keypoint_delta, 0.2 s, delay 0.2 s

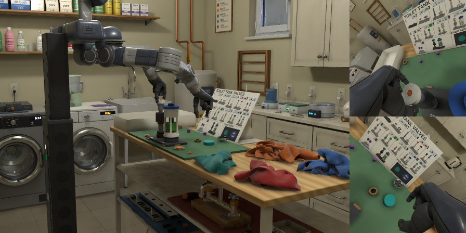R 134 276 1900, 0 100 0, 80 0 61, 28, tips 14 17 124, 15 77 125, 6 43 74, -10 40 66, -21 40 59. L -78 222 2092, 0 100 0, -45 0 -89, 35, tips 15 -13 124, 15 -81 126, 6 -44 74, -10 -40 66, -22 -39 60. Base. Camera 451, 0 15 99, 100 0 0

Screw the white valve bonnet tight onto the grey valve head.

R501500499503500503496501498t500500500m500500499r500500500l499500499 L501500499503500506498500494t500497500i500507500m500500500l500500500
